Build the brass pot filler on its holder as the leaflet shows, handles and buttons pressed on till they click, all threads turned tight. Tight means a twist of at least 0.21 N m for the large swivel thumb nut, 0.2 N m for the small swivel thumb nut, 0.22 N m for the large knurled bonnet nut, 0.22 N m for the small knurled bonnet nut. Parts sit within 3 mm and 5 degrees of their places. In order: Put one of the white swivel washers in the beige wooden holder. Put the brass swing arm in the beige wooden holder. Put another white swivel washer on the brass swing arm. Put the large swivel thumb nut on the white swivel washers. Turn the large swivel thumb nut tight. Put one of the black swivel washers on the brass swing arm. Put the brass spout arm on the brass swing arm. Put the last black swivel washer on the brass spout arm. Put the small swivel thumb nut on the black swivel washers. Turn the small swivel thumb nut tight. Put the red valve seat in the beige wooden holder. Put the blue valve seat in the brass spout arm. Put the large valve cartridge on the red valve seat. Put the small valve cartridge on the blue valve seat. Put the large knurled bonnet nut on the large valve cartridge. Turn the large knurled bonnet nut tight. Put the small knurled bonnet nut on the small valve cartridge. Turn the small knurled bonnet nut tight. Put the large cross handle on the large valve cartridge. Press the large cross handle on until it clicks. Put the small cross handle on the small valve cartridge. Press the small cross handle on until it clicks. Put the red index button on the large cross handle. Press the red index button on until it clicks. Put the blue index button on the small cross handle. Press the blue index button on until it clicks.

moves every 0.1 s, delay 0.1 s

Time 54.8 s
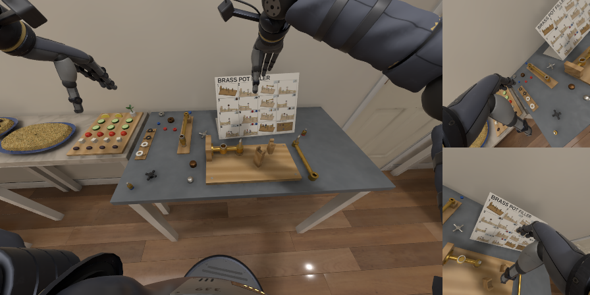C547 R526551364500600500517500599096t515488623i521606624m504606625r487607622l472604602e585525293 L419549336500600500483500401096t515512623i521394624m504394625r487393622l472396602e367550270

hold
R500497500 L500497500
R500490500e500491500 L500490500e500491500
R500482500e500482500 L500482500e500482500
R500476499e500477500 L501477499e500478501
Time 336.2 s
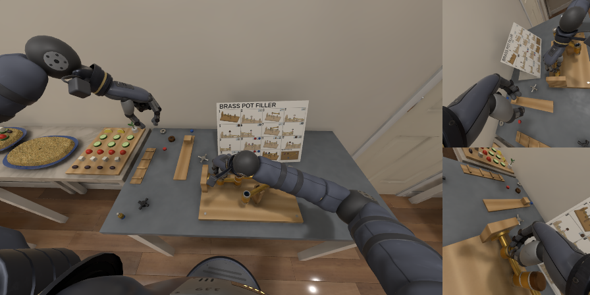C547 R498633328499600502446498584006t515538624i524556625m506560626r490541561l479540555e588601283 L442574341500600501418500442022t515472625i523435626m506435625r490460566l479461559e368550275

R501517499t501514496i499496499m499492497r500501498
R501516499t502515495i499495498m499491496l500500499
R501509500
R501502500t502516494i499494498r500501499l500500499
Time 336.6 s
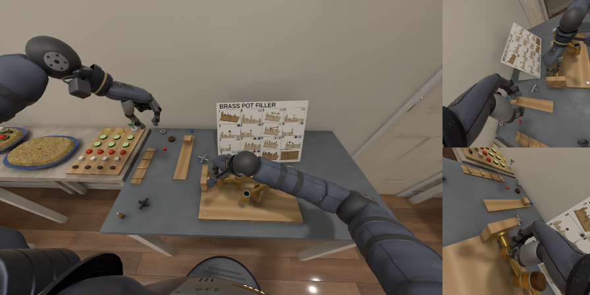C547 R498632328499600501446499584005t515539624i523557625m506560626r490542559l478540554e588601283 L442574340500600501418500442022t515472625i523435626m506435625r490460566l479461559e368550275

R501501500t501510497i499497499m500494497r500500501l501500501
Rt500498499i500503500m501500498r500499504l501499503
Rt500491501i500508501m501504500r500499504l500499506
R500501500t500489501i500508501m501505500r500500504l500499505
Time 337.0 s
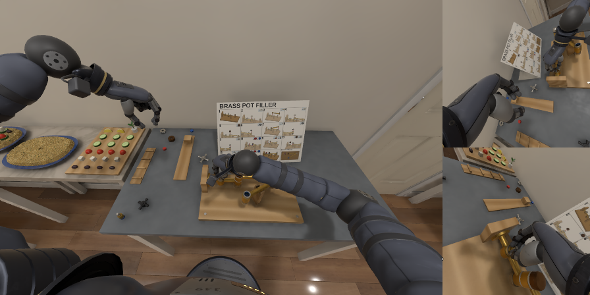C547 R499632328500600500446500584009t515537623i523559625m506562625r490541562l479539557e588600283 L442574340500600500418500442022t515472625i523435626m506435625r490460566l479461559e368550274

R500501500t500489501i500508501r500500502l500499502
Rt500496500m500502500r500500502l500500501
Ri500501500
Ri500499500r500500502
Rt500501500r500499501
hold
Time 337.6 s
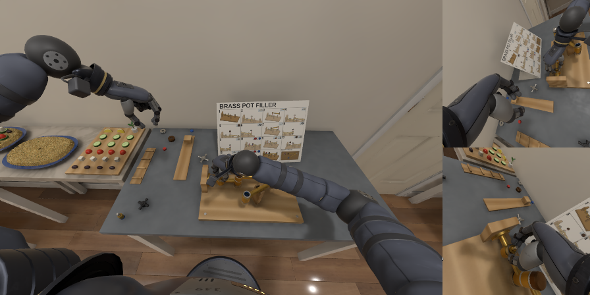C547 R499633327500600500446500584022t515528624i523566626m507565625r490540566l478539560e588600282 L442574340500600500418500442022t515472625i523435626m506435625r490460566l479461559e368550274

hold
R500490500 L495507493500501500500t500501500i500498500m500498500
R501479500 L489514485500503500500
R505473500 L482522478500505500500i500499500
R511471501e510484506 L478528472500507500500
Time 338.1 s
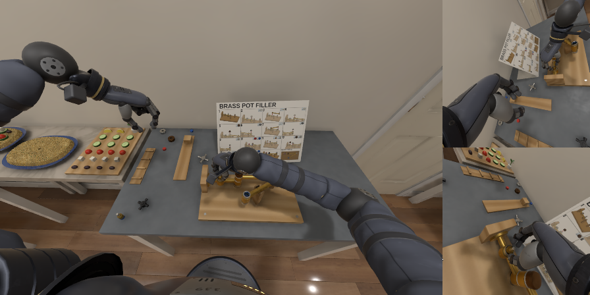C548 R499627327500600500446500584022t515528624i523566626m507565625r490540566l478539560e588597284 L438578336500600500417500445025t515473625i523433626m506433625r490460566l479461559e365552266

R526472504e522481500 L476533469500509500500
R539474506500499500500 L477533469500510500500
R548478506 L477533470500511500500
R551482506 L477534470500511500500
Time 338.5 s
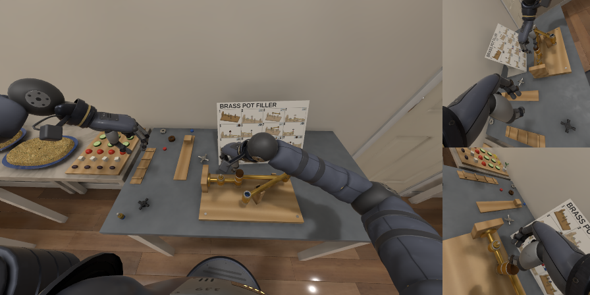C547 R512615329500600500445500583022t515528624i523566626m507565625r490540566l478539560e601590281 L428592323500600501410500457025t515473625i523433625m506433625r490460566l479461559e362554248

R551486507 L477535470500512500500
R551488507500499500500 L476536471499513500500e500501471
R552491507 L475537473499513500500e501502476
R554493506 L475537474500513501500e501501480
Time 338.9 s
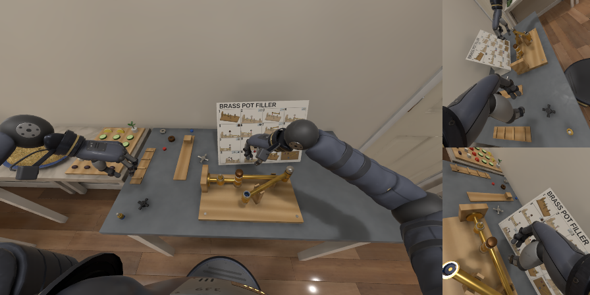C547 R535608332500600501444499583022t515528624i523566626m507565625r490540566l478539560e616584270 L417608310500600500403500474025t515473625i523433625m506433625r490460566l479461559e361554234

R554496505 L476537475500513501500e501499483
R554498504499499500500 L477537476500512500500e501499489
R553500503 L480533479500510500500e500501492
R553501504 L483528483500508500500
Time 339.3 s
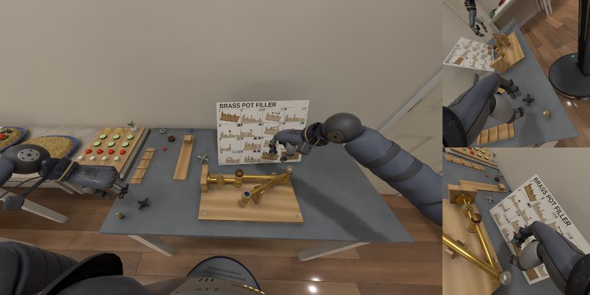C547 R558607334500600500443500582022t515528624i523566626m507565625r490540566l478539560e626579256 L407624300500600500400500492025t515473625i523433625m506433625r490460566l479461559e362554228

R554502503 L488521489500505501500
R553502502500499500500 L492514493500503501500
R547502501 L496507497
R539503500
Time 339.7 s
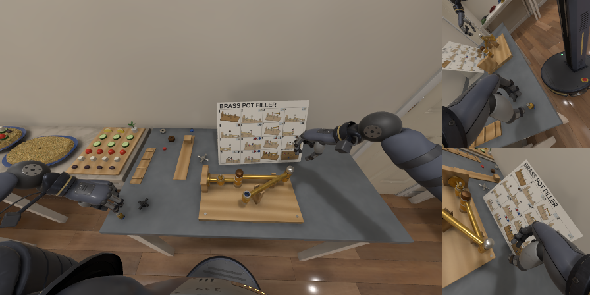C547 R581608335499600500443500582022t515528624i523566626m507565625r490540566l478539560e631575245 L402632295500600500400500499025t515473625i523433625m506433625r490460566l479461559e362554228

R529503500500500499500 L500501500
R519502501
R509501500
R503500500
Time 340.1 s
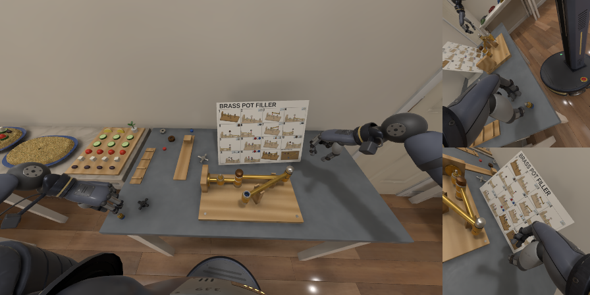C547 R593609335500600500442500582022t515528624i523566626m507565625r490540566l478539560e632574242 L402633295500600500400500499025t515473625i523433625m506433625r490460566l479461559e362554228

hold
hold
hold
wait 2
L501507500
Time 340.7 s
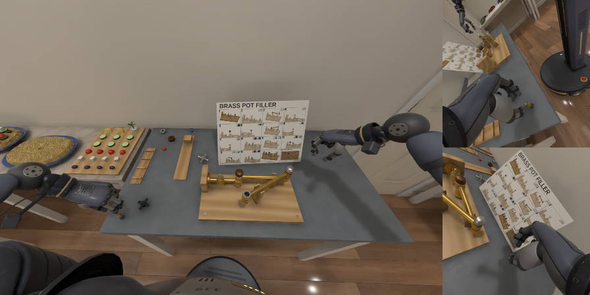C547 R593609335500600500442500582022t515529624i523566626m507565625r490540566l478539560e632574242 L402633295500600500400500499025t515473625i523433625m506433625r490460566l479461559e362554228

L501515499
L500521499
L500523500
L500521500
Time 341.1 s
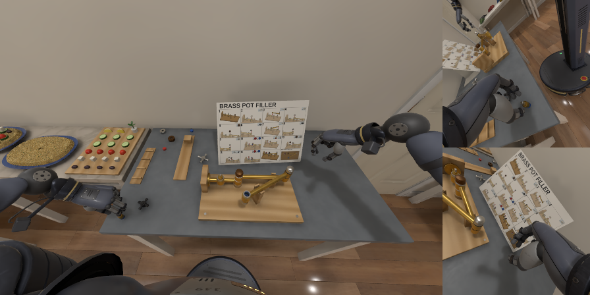C547 R593609335500600500442500582022t515529624i523566626m507565625r490540566l478539560e632574242 L402641295500600500400500499025t515473625i523433625m506433625r490460566l479461559e362554232

L500518500
L500513500
L500509500
hold
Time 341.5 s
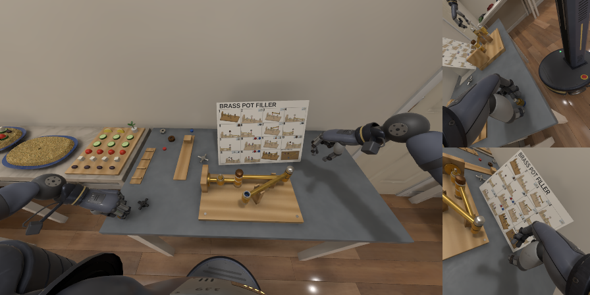C547 R593609335500600500442500582022t515529624i523566626m507565625r490540566l478539560e632574242 L402647295500600500400500499025t515473625i523433625m506433625r490460566l479461559e361555236

hold
hold
Lt500494500i500505500m500505500
hold
Li500506500m500505500
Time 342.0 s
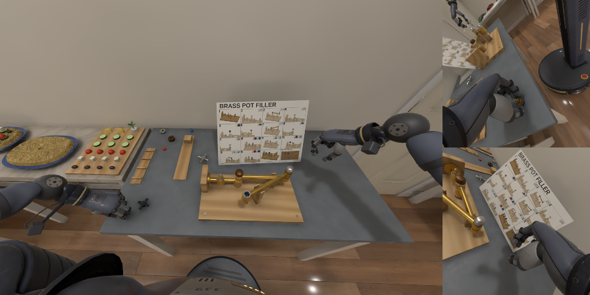C547 R593609335500600500442500582022t515529624i523566626m507565625r490540566l478539560e632574242 L402647295500600500400500499018t515469625i523437626m506436625r490460566l479461559e361555236

Lt500495500i500506500m500505500
Lt500496500i500506500m500505500
Lt500498500i500504500m500505500
Lt500496499i500503499m500501499
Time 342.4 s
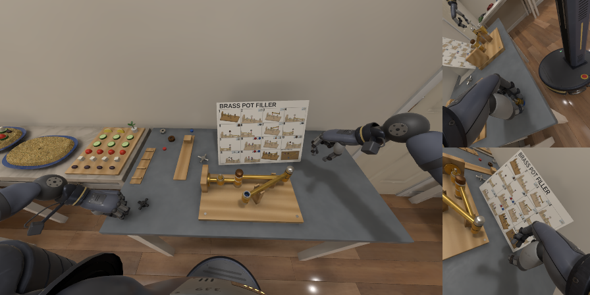C547 R593609335500600500442500582022t515529624i523566626m507565625r490540566l478539560e632574242 L402647295500600500400500499011t515467625i524441626m506441626r490460566l479461559e361555236

Lt501489497i499505498m500503498r500500498l500500499
Lt501483494i499508497m500506497r500500497l501500497
Lt502481493m500508496
Li498510496m499509496r500500497l501499497
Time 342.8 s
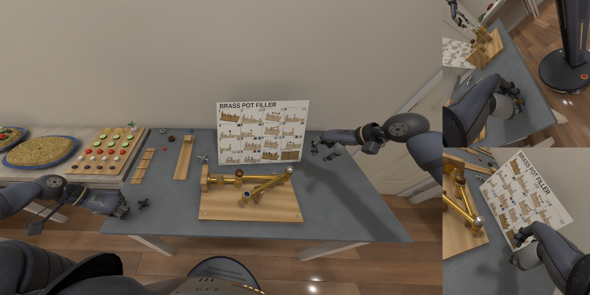C547 R593609335500600500442500582022t515529624i523566626m507565625r490540566l478539560e632574242 L402647295500600500400500499008t515464624i525442626m507440625r490460563l479461557e361555236

Lt502486495i498509497m499508497r500500497l501499497
Lt502489496i498508497m499507497
Lm500506498r500500497l500500498
Ll500500498
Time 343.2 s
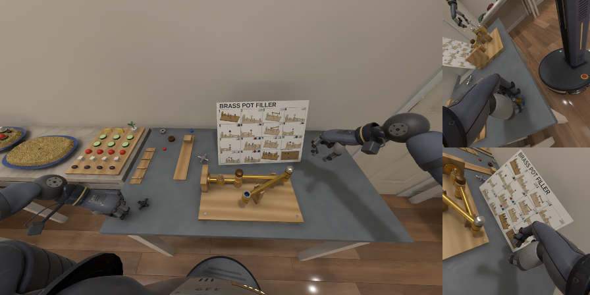C547 R593609335500600500442500582022t515529624i523566626m507565625r490540566l478539560e632574242 L402647295500600500400500499008t515465624i525442625m506442625r490460560l479460554e361555236

L500496499t502487496i498507498m500505498r500499497l500500498
L500490499
L506486501
L516485503r499499499l500499499
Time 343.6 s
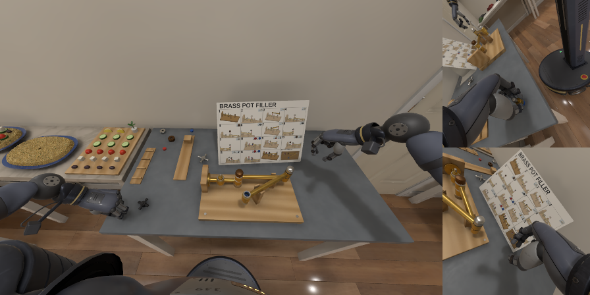C547 R593609335500600500442500582022t515529624i523566626m507565625r490540566l478539560e632574242 L403644295500600501400500499008t515465624i524442626m506441625r491459558l479460552e361554234

L529484505500501500500
L541483508500503500500
L547482510500503500500i498508497r500499499l500499499
L549481510500503499500
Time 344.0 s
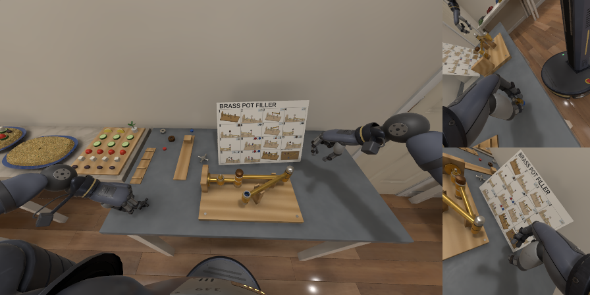C547 R593609335500600500442500582022t515529624i523566626m507565625r490540566l478539560e632574242 L419636298499600500400499502008t515465624i524442626m506441625r490458557l478459551e361554240

L550481510500503499500
L550481509500503500500
L550481508500503500500
L550481508500503499500
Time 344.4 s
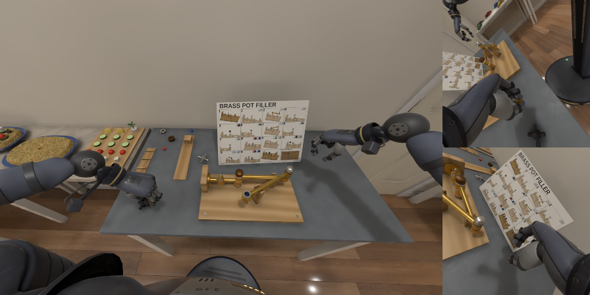C547 R593609335500600500442500582022t515529624i523566626m507565625r490540566l478539560e632574242 L441628302500600500400500507008t515465624i524442626m506442625r490458556l478458551e362556256

L550482507500503499500
L550483507500503500500e516499551
L551483505500502500500e521496553
L551483504500502500500e526494553
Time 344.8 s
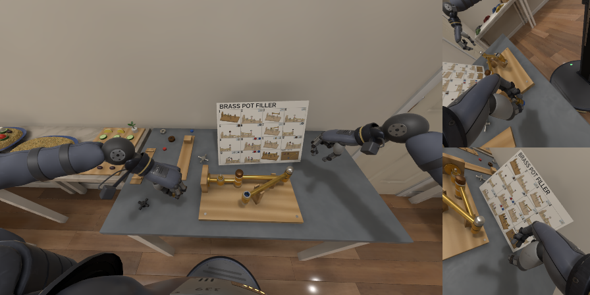C547 R593609335500600500442500582022t515529624i523566626m507565625r490540566l478539560e632574242 L464621305500600500401500511008t515465624i524442626m506442625r490458556l478458551e370556278

L551485503500503500500r500499499e531494552
L552485502500503499500e535494549
L552487501500503499500e539492546
L552489499500503499500t503485495i498509496m500506497
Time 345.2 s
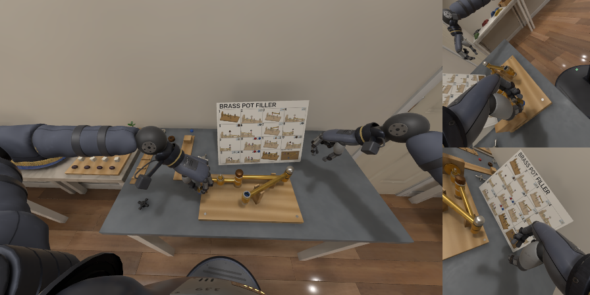C547 R593609335500600500442500582022t515528624i523566626m507565625r490540566l478539560e632574242 L486614305500600500401500516008t515465624i524442626m506442625r490457556l478458551e386553300

L553490498t503483494i498510496m500507496
L553491497501502500500
L549494495501502500500m500507497e550493529
L543497494500502499500e543495521
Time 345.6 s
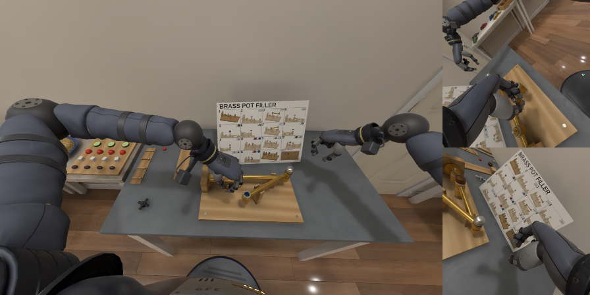C548 R593610335500600500442500582022t515529624i523566626m507565625r490540566l478539560e632574242 L509612304499600500402499519008t515465624i524442625m506442625r490457556l478458551e408551315

Re501500500 L533500495
L522502496
L512501498
L504503499
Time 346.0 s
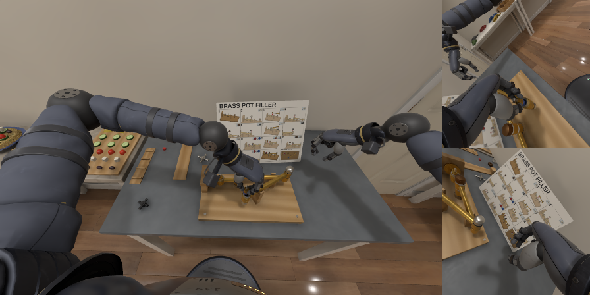C547 R593609335500600500442500582022t515529624i523566626m507565625r490540566l478539560e632573242 L520611302500600500402500520008t515465624i524442625m506442625r490457556l478458551e419550320

hold
hold
hold
L500500499500501500500
hold
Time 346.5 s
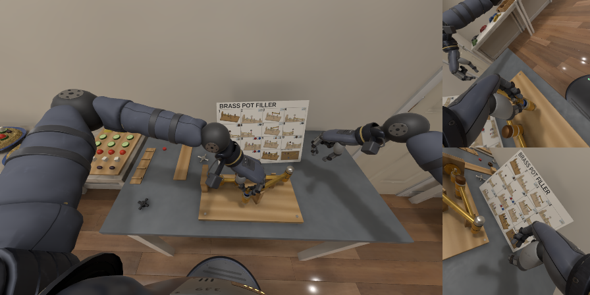C547 R593609335500600500442500582022t515529624i523566626m507565625r490540566l478539560e633573242 L520612302500600500402500521008t515465624i524442625m506442625r490457556l478458551e419550320

hold
hold
L500502501t504475490i496514494m500511495
L500504501t504473488i496516493m499512494
L500506500t504472488
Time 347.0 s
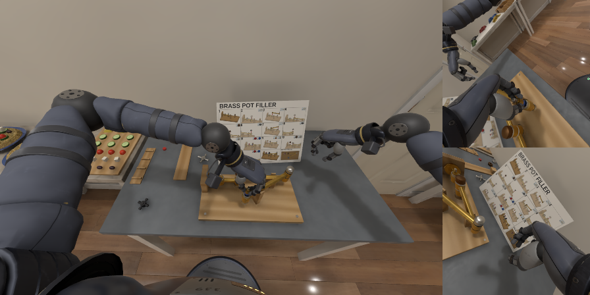C547 R593609335500600500442500582022t515528624i523566626m507565625r490540566l478539560e633573242 L520612302500600500402500521007t515464624i524442625m507442625r490457556l478458551e419551320

L500507500
L500508500
L500508500m500512494
L499511500
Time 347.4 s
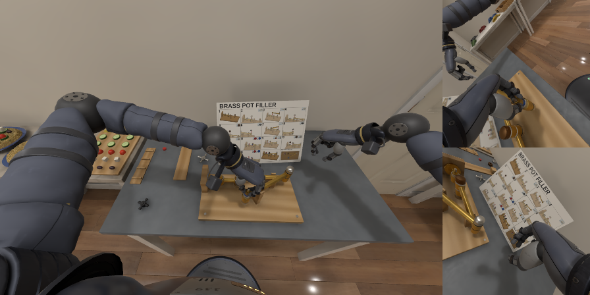C547 R593609335500600500442500582022t515529624i523566626m507565625r490540566l478539560e633573242 L521615302501600500402500521007t515464624i524442625m505442625r490457556l478458551e420552320

L499512500
L499513500
L499512501
L499511501t503473488i497514495
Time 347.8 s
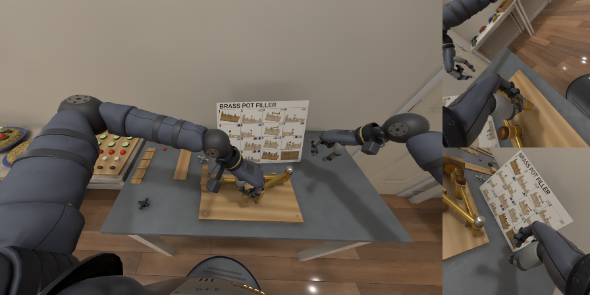C547 R593609335500600500442500582022t515529624i523566626m507565625r490540566l478539560e633573243 L521617302501600501402501521006t515464624i524443625m505442624r490457556l478458551e420554320

hold
hold
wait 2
L499505501t503474489
L499500501t502481493i499511496m500508497
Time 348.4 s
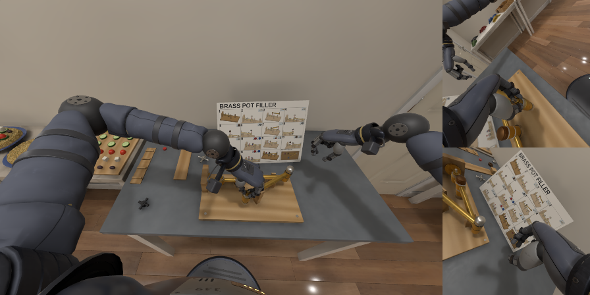C547 R593609335500600500442500582022t515529624i523566626m507565625r490540566l478539560e633573243 L521617302501600501402501521007t515464624i523442626m505442624r490457556l478458551e420554320

Lt501494498i500504499m500503499
L499500500t500501500i500499500m500500499
L499500500t500502500i499498500m500498500
Lt500503500i499497500m500497500
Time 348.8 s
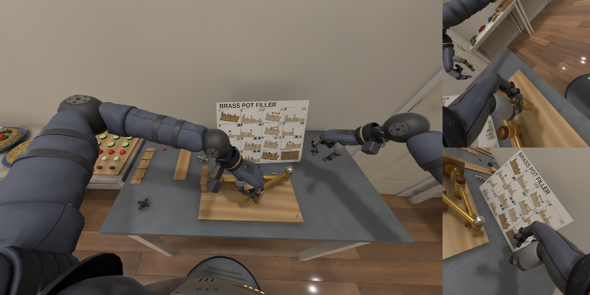C547 R593609335500600500442500582022t515529624i523566626m507565625r490540566l478539560e633573242 L520617302500600500402500521010t515465624i524440626m505440625r490457556l478458551e420553320

Lm500498500
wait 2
Li499500499
L500496500
L500492499t500497500i500502499m502502500r500503511l501503509
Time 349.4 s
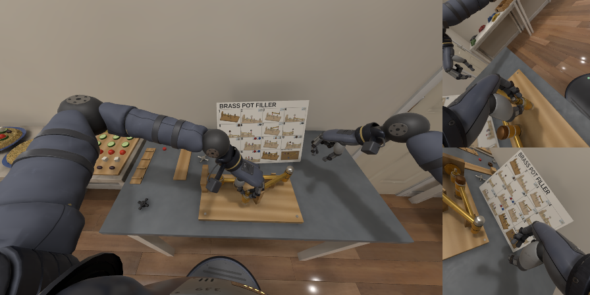C547 R593609335500600500442500582022t515529624i523566626m507565625r490540566l478539560e633573242 L520617302500600500402500521014t515468624i523438626m505439625r490457556l478458551e420553320

L500493499t500496501i501500500m502503501
Lm501504500
Lt500496500m500504500
Lt500494500m500499500
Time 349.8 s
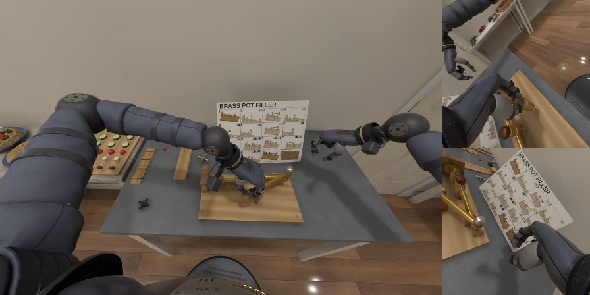C547 R593609335500600500442500582022t515529624i523566626m507565625r490540566l478539560e633573242 L520614302500600500402500521010t515464625i523438625m506440626r490460566l479461559e419552320

Li500499500
Lt500495498i500502499m500503498r500500499
Lt501494497i500504499m500506498r500499498l500499498
L500502500t501493497i500505499m500508497r500500497
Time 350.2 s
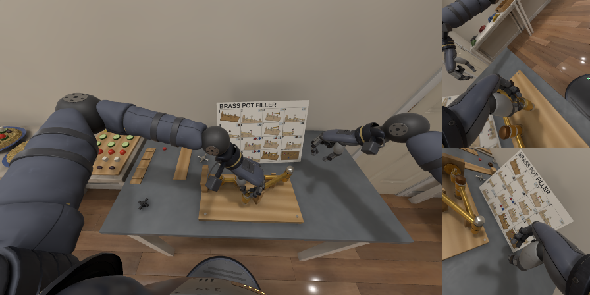C547 R593609335500600500442500582022t515529624i523566626m507565625r490540566l478539560e633573242 L520614302500600500402500521007t515461625i524438625m506439626r490460566l479461560e420552320

L500505500m500509498r500500497l500500497
L500509500t500491497i499503499m499508497r500500497l500500498
L499513499t500492498i500501500m499507498r500500497l500500498
L499517499t500493498r500499498
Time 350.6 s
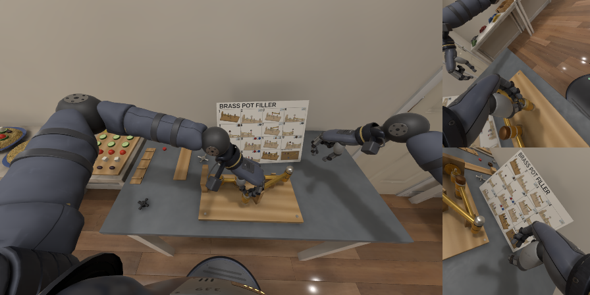C547 R593609335500600500442500582022t515529624i523566626m507565625r490540566l478539560e633573243 L521615302501600501402501521005t515462624i523442624m506441626r490460562l479461556e420553320

L499518500m500506498e503505501
L500516500t500492498m500505498r500499500
L499516500
L499514501
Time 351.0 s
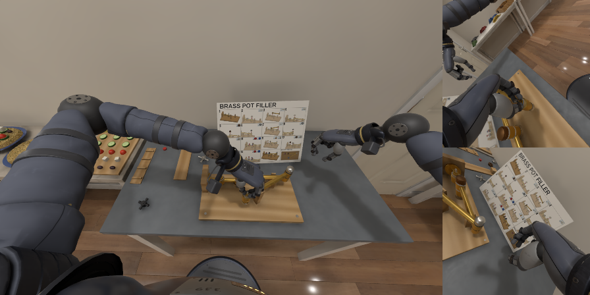C547 R593609335500600500442500582022t515529624i523566626m507565625r490540566l478539560e633573243 L521617302502600501402501521005t515463625i523443624m506442625r490459561l479461556e420553321

L499507501
L499500501t500493498m500504499
L499499500t500499500m500502500
Lt500502500m500500499
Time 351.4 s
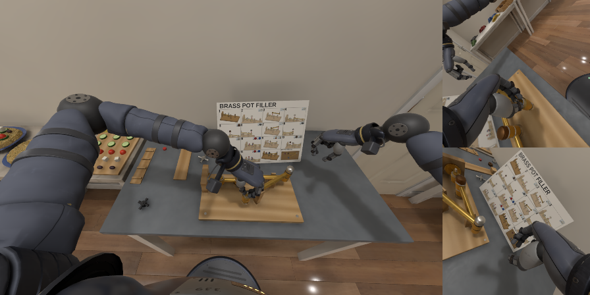C547 R593609335500600500442500582022t515529624i523566626m507565625r490540566l478539560e632573242 L520616302500600500402500521005t516462625i524442624m506441626r490459561l479461556e420553320

Lt500503500i500498500m500499499
Lt500504500i500497500m500497499
Lt500504500i500496500m500497500
Li500499500
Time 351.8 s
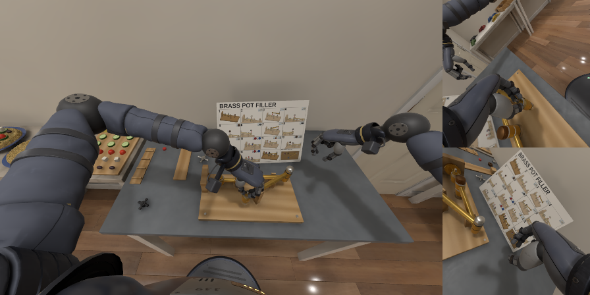C547 R593608335500600500442500582022t515529624i523566626m507565625r490540566l478539560e633573242 L520616302500600500402500521011t516465625i524440624m506439625r490459561l479461556e420553320

Lt500504500m500499500r500500502l500500501
Li500500501l500500502
L500500500t500502500i500498501l501501502
Lr500500502l500500502
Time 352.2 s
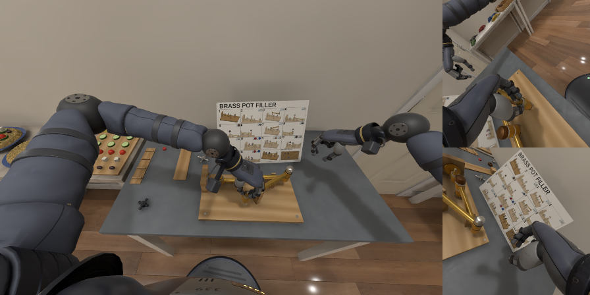C547 R593609335500600500442500582022t515529624i523566626m507565625r490540566l478539560e633573242 L520616302500600500402500521016t515470625i524439625m506438625r490459563l479461557e420553320

Ll500500502
Lr500500502
L500498500t500504500i500496500m500496501
L500490500t500512500i500487500m500487501r500501501
L499481500t500515500i500485500m500484500
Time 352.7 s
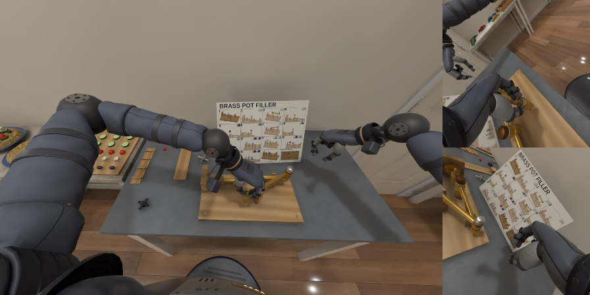C547 R593609335500600500442500582022t515529624i523566626m507565625r490540566l478539560e633573242 L520615302500600500402500521025t515473625i524433625m506433626r490459565l478461559e420552320

L497478503500498500500
L492479508500496500500
L482484517500492500500
L472489528500488500500
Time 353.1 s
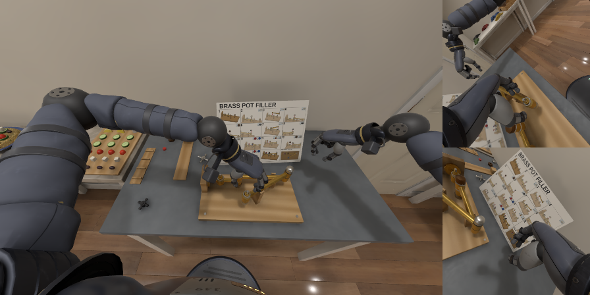C547 R593609335500600500442500582022t515529624i523566626m507565625r490540566l478539560e632573242 L516606306500600500401500515048t515485625i524422625m506421625r490460566l478461559e413548318

L465494535500485500500e463494482
L462498538500483500500
L462500538500483500500
L463502539500482501500
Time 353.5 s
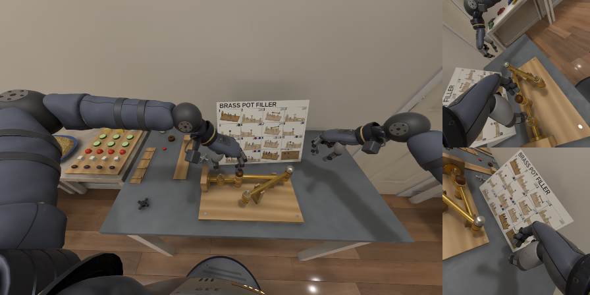C547 R593608335500600500442500582022t515529624i523566626m507565625r490540566l478539560e633573242 L501604322501600500400501490048t515485625i524422625m506421625r490460566l478461559e398547309

L464505539500482501500
L464507539500482500500
L463508539500482500500e481502484
L463509539500482501500e487501488
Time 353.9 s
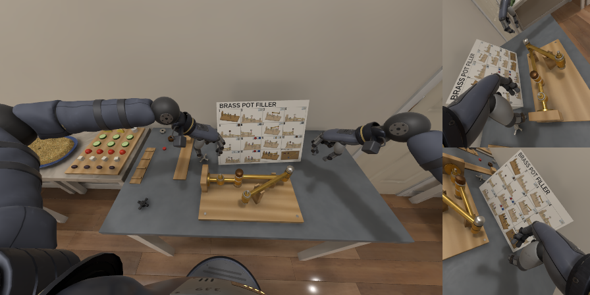C547 R593608335500600500442500582022t515529624i523566626m507565625r490540566l478539560e633573242 L485607339500600500407500463048t515485625i524422625m506421625r490460566l478461559e388549302

L465510539501482501500e489503490
L465512539501482500500e492503492
L465513539500482500500
L465514539500483500500
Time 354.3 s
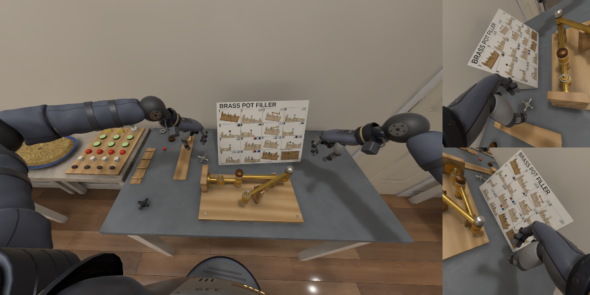C547 R593608335500600500442500582022t515529624i523566626m507565625r490540566l478539560e633573242 L469612357500600500421500439048t515485625i524422625m506421625r490460566l478461559e384550298

L465516538501483500500
L465516537501483500500
L466517537501483501500
L467518537500484501500
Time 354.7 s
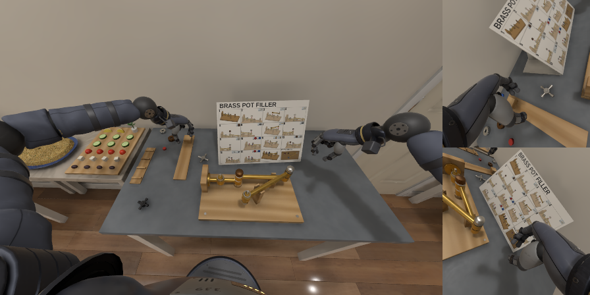C547 R593608335500600500442500582022t515529624i523566626m507565625r490540566l478539560e633573242 L454619374500600500439500421048t515485625i524422625m506421625r490460566l478461559e385554299

L467519537500484500500e508505508
L466520537501484500500e510504510
L466521536501485500500e512508511
L467521535501486500500
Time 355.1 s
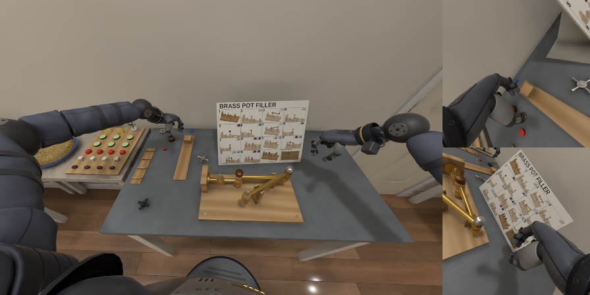C547 R593609335500600500442500582022t515529624i523566626m507565625r490540566l478539560e633573242 L439628390500600500459500409048t515485625i524422625m506421625r490460566l478461559e389557303

L471519531501488501500
L476517526500491501500
L484513519500493500500
L490510512501496500500
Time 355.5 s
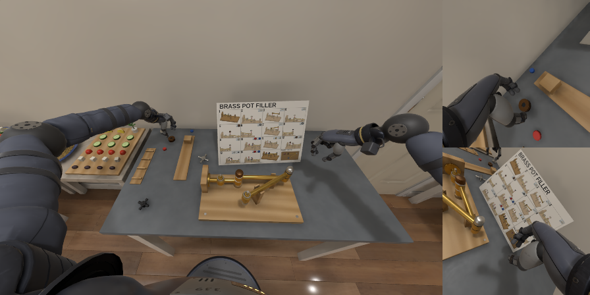C547 R593609335500600500442500582022t515529624i523566626m507565625r490540566l478539560e633573242 L428636401500600499473499404048t515485625i524422625m506421625r490460566l478461559e395563307

L495505506501498500500
L498502502
hold
hold
